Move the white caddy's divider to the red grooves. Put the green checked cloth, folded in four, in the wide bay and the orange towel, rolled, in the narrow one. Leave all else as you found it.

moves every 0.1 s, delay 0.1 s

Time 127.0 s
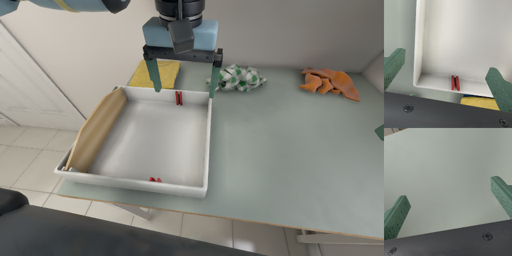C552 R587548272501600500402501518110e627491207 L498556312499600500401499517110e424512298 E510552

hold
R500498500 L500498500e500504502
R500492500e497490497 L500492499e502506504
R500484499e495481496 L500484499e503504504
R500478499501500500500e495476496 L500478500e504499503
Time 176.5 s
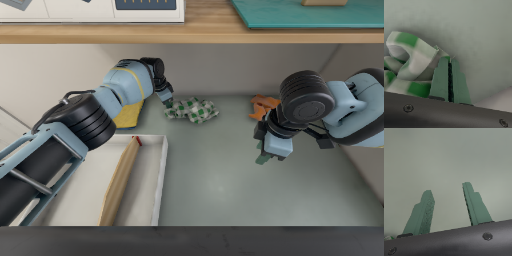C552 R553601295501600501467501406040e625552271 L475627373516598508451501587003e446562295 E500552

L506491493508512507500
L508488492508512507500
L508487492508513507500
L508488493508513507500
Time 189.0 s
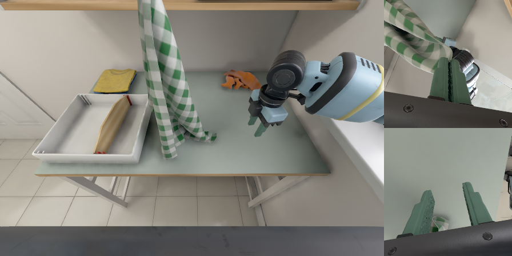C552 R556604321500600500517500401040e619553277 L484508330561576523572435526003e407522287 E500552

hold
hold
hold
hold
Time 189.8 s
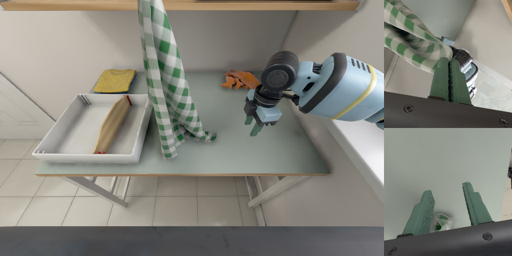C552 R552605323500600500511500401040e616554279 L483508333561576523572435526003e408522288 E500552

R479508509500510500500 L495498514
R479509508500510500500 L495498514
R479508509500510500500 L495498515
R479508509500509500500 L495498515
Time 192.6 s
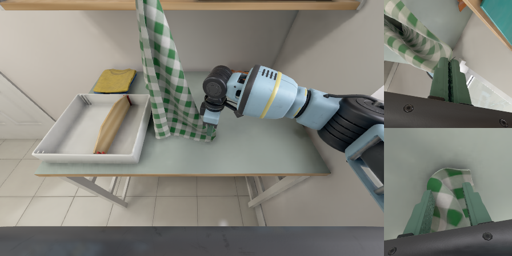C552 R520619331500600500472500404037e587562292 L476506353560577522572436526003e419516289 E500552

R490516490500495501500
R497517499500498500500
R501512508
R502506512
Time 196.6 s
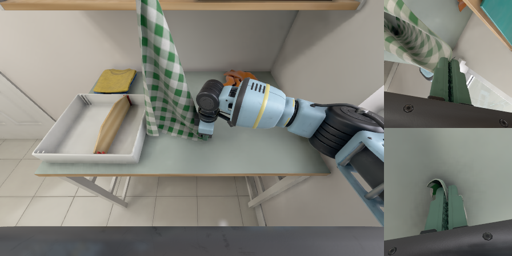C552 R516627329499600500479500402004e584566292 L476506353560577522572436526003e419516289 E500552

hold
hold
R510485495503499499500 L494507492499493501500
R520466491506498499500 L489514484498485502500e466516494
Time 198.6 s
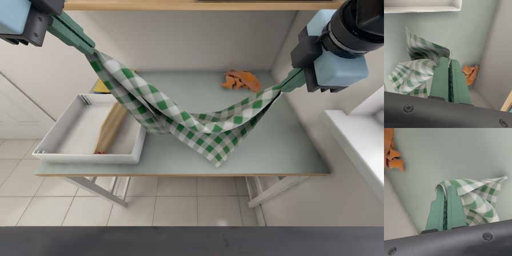C552 R557552313501590544497544410002e626531270 L454536317510585551513448584003e383526272 E500552

R513475495e508489486 L492510487498490501500e495492492
R504492499501500500500
hold
hold
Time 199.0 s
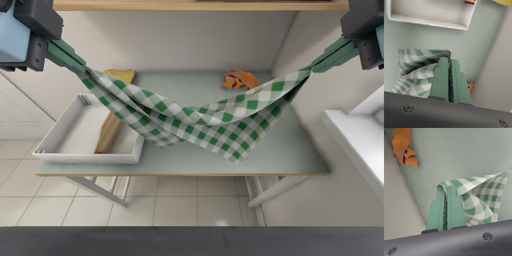C552 R563541311500587549500549413002e630525263 L450541311500587550500450587003e380522268 E500552

hold
hold
L501500499
L501500499
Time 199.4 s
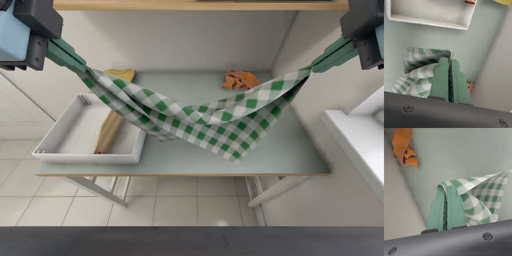C552 R563541311500587549500549413002e630525263 L450541311500587550500450587003e380522268 E500552

hold
hold
hold
B507500500
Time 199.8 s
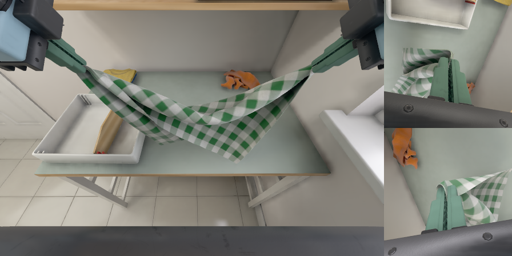C552 R563541311500587549500549413002e630525263 L450541311500587550500450587003e381522268 E500552

B520499501
B535499502
B543499503
B540498503
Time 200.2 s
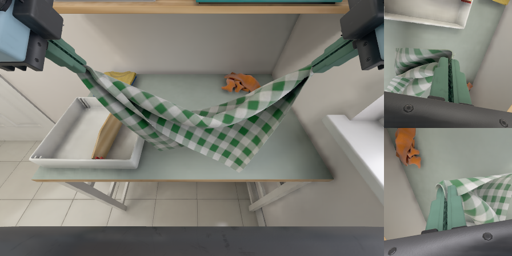C552 R563541311500587550500550413002e630525264 L450540311500586550500450586003e381522269 E500552

B528498502
hold
hold
hold
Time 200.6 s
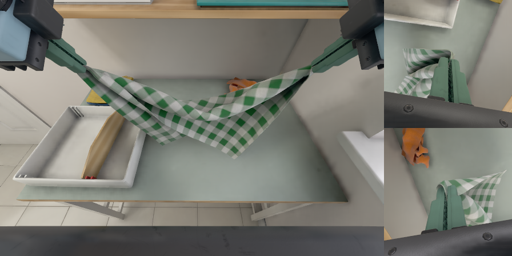C552 R563541311500587549500549413002e629525262 L450541311500587549500451587003e380522267 E500552

hold
hold
hold
hold
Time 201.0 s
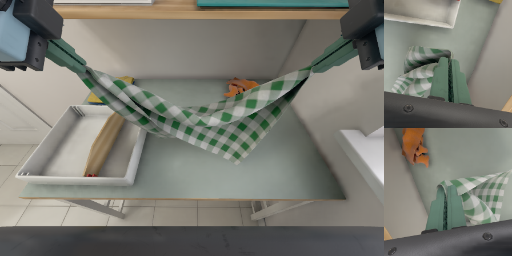C552 R563541311500587549500549413002e630525263 L450541311500587550500450587003e381522268 E500552

hold
hold
R501521498 L499522499
R502541496501501500500 L498543498
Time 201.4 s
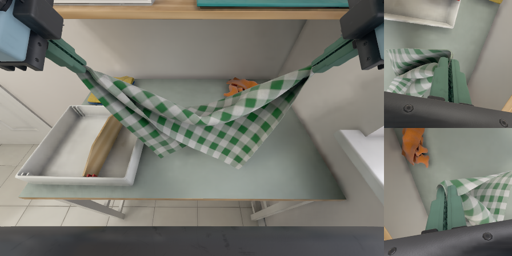C552 R563541311500587549500549413002e630525263 L450541311500587550500450587003e381522268 E500552

R503545501 L498548505500501501500
R504540509500501501500 L500542516500502501500
R505534519500502501500 L502535529500503501500e502517507
R507530527500503501500e501509500 L503530539500503501500e507513510
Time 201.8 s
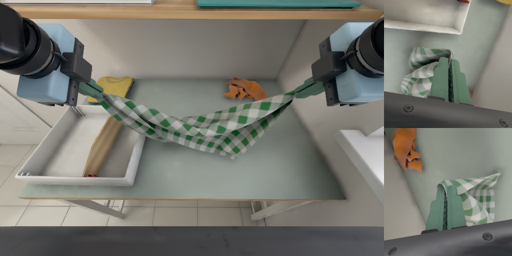C552 R564561313500587550498550413002e634536261 L450561315500587550502450587003e378534269 E500552

R508528530501503502500e500512501 L504528544501503502500e510514513
R508528530501503502500 L504527545501503502500e513513515
R508529530501503502500 L505527544500503502500e514511515
R507529529501503502500 L506529543500503501500
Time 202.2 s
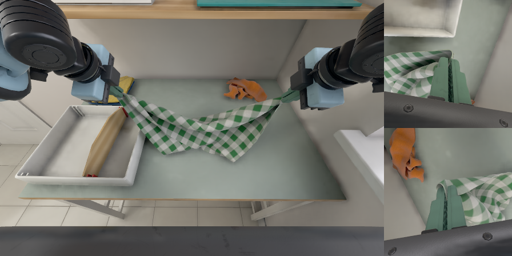C552 R567573325500587550493550413002e633541262 L451574334500587550508450587003e384539275 E500552

R507530528500503501500 L507530543501503501500
R507531527500503501500 L507531542501503502500
R507532526501503502500 L508531541501503502500
R507533525501503502500 L509532540500503502500
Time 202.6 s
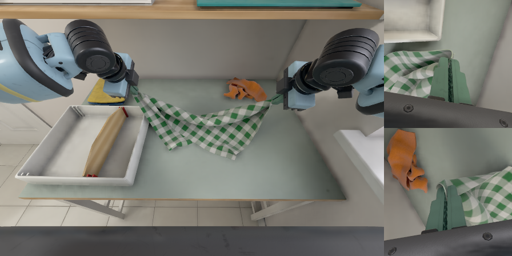C552 R570585336501587550488549414002e632546264 L454586351500587550512451586003e390544281 E500552

R506534525500503502500 L509533540500503501500
R505534526500503502500e490512510 L508534539500503501500
R504536527500503501500e488512512 L506536537500502501500
R503538526499502501500e486514513 L506538535499502501500
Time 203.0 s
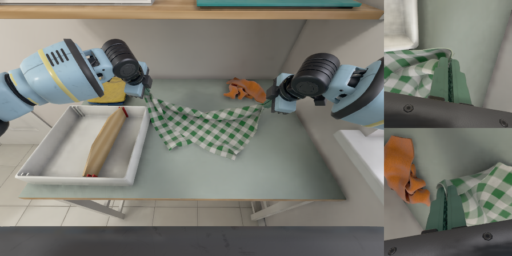C552 R573602349500587549482549414002e627554269 L458603370500587549518452586003e405553289 E500552

R502540526498501501500 L506540534
R502537525498501501500 L505536531499501500500
R501523515 L503523518
R500507505 L502506506
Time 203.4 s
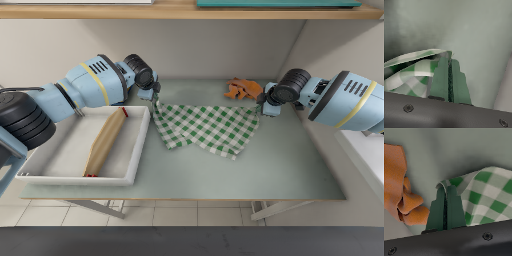C552 R574618360500589546480546413002e621560274 L460619383500589546520454587003e419560293 E500552

R499499500 L501498501501500500500
L500498500
hold
hold
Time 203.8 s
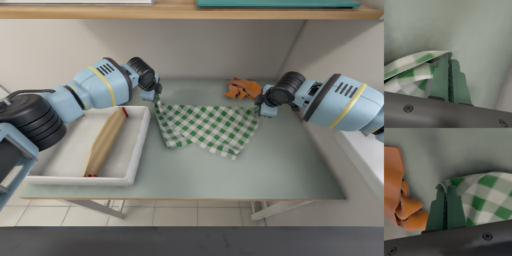C552 R574618361500588547480546414002e620560275 L460619384501588547520454586003e420560293 E500552

L500499501
hold
hold
hold
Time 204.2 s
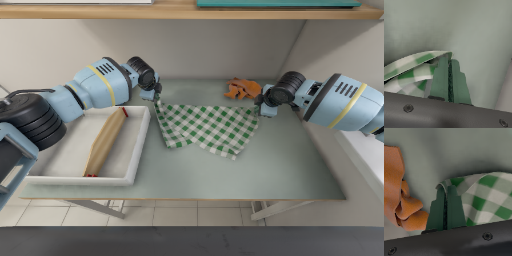C552 R573618361500588547480546413002e620560274 L460619384501588547520454586003e420560293 E500552

hold
L500504500500500500507
L500508500500500500517
L500509500
L500505500500500500508
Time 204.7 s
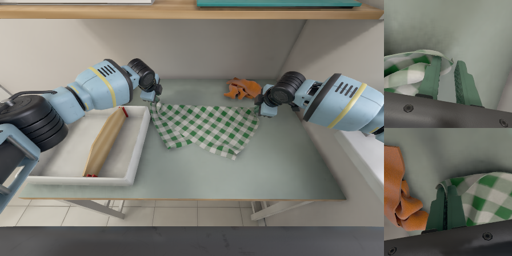C552 R573618361500588547480546413002e620560274 L460621384501588547520454586020e420561293 E500552

L500489496e493491500
L500472491500500500506e485482499
L501465487499497500500
L506470483498494498500
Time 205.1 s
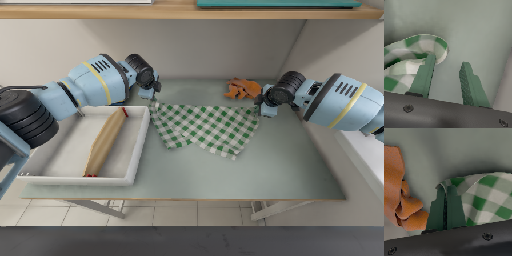C552 R574618361500588547480546413002e620560275 L460613381500588547519454587034e416556293 E500552

L514480478495486496500
L520489473493479495503
L526494469491475494500
L528497467491472493500
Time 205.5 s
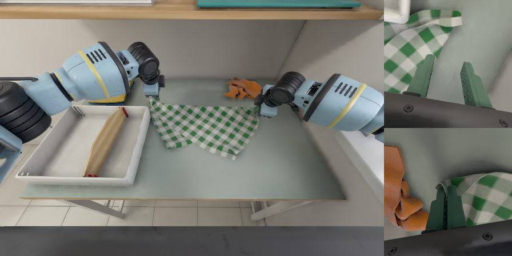C552 R573619361500588547480546413002e620560274 L467606371495592540495460591037e416553293 E500552

L530499465490471493500e517499504
L530499465490471493500e519499505
L529498466491471493500e518502504
L530498466491471493503e516504502
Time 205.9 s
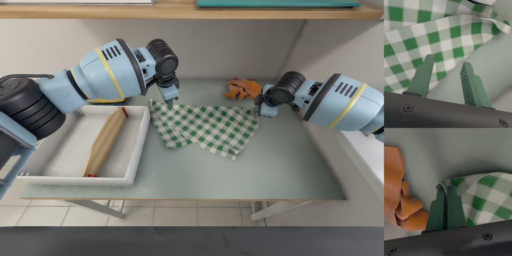C552 R573618361500588547480546413002e620560274 L481605354492597522447477582037e425553295 E500552

L530499466490472493500
L531499466490472493500
L533500468492475494500
L535502469493479495500
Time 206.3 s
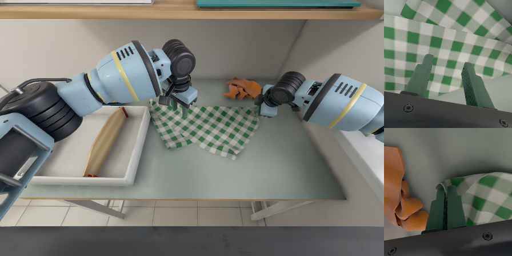C552 R574618361500588547480546413002e620560274 L493605341495600507419492558040e430556296 E500552

L537504471495485496500
L540507473497490497500e524507500
L543510474498494498500e529505499
L545512476
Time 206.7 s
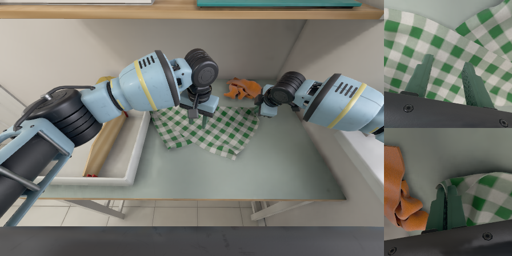C552 R573618361500588547480546413002e620560274 L512608327500600500408500540040e443560296 E500552

L545513477
L545513476
L546512476
L542512478
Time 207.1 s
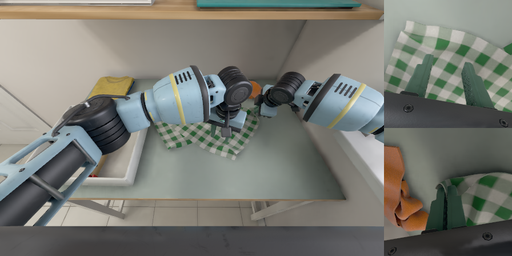C552 R573619361500588547480546413002e620560274 L530613318500600500408500540040e455563294 E500552

L526507487
L508502496
L500500500
hold
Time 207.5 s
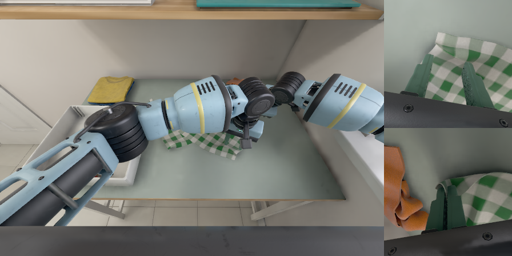C552 R573619361500588547480546413002e620560274 L539616313500600500408500540040e466564291 E500552

hold
hold
hold
L500500499
hold
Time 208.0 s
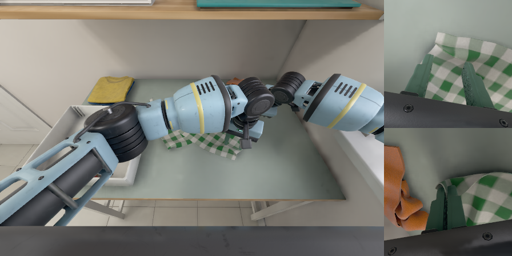C552 R573619361500588547480546413002e620560274 L539615313501600500408500540040e466564291 E500552

hold
hold
L497511499
L495520498500499501500e496508500
L495522499e497508499
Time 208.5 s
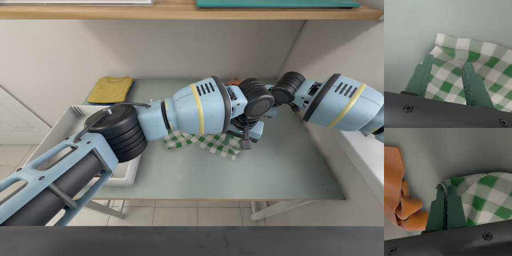C552 R573619361500588547480546413002e620560275 L539617313500600500408500540040e465566291 E500552

L497518500500499500500e499507499
L499516500
L499514499
L500508500
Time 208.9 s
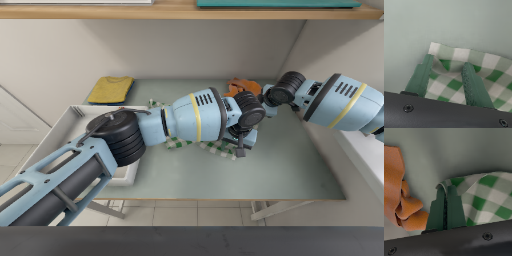C552 R574618361500588547480546413002e620560274 L537626312500600500408500539040e464569290 E500552

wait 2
L500500500
hold
L500502500
L500503500
L500503500
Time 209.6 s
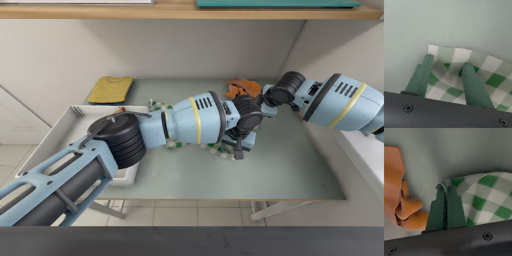C552 R574618361500588547480546413002e620560275 L537628312500600500408500539040e464570290 E500552

L500504500
hold
L500504500500500501494
hold
L499504501500500501490
hold
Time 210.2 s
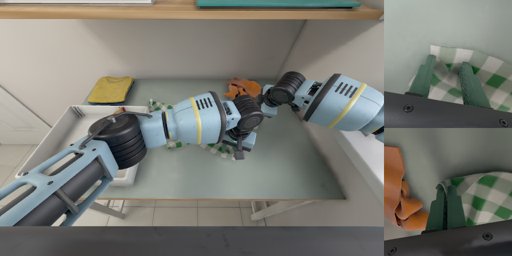C552 R573618361500588547480546413002e620560275 L538628312500600500408500539030e464570290 E500552

L496503502500499501490
L496504502500499501490
L496504502500500501495
hold
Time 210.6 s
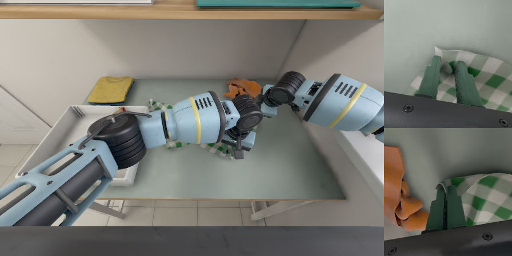C552 R573618361500588547480546413002e620560275 L537628312500600500408500538017e464570290 E500552

L496503501500500501493
L496503502
L496504502500500501495
L497504501501500501495
